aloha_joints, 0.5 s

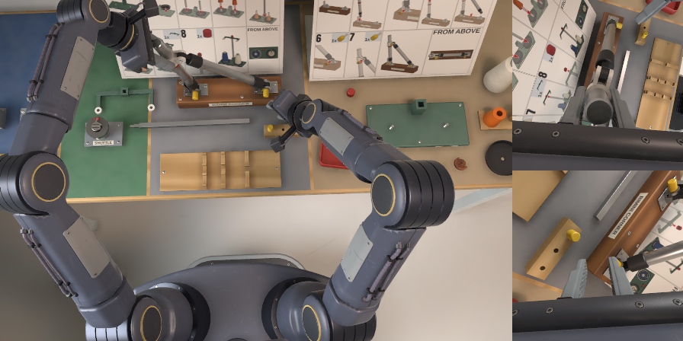R joints -8 33 -6 109 22 14 19, 534 -113 903, 43 37 -83, 51 65 55, 28. L joints 1 43 11 57 1 76 106, 610 124 1046, 6 -48 -87, -98 -17 3, 31. Torso joints 491. Base. Camera 124 -56 1989, 24 0 -97, -4 -100 -1
[0.020, 0.748, 0.195, 0.992, 0.014, 1.334, 1.858, 0.28, -0.142, 0.570, -0.107, 1.897, 0.376, 0.248, 0.339, 0.26, 0.491, 0.000, 0.000, 0.000]

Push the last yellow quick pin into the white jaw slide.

[0.021, 0.748, 0.196, 0.993, 0.015, 1.333, 1.858, 0.00, 0.205, 0.589, 0.058, 1.846, 0.739, 0.580, 0.435, 0.26, 0.492, 0.000, 0.000, 0.000]
